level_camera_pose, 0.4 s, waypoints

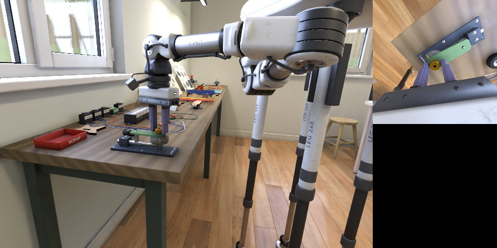R -76 177 594, 1 100 -1, -84 1 54, 32. Base. Camera 252, 1 26 96, 100 -2 0
R481544398501600499416501554032 B500500500

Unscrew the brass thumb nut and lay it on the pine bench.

R481544399501600499490501600032
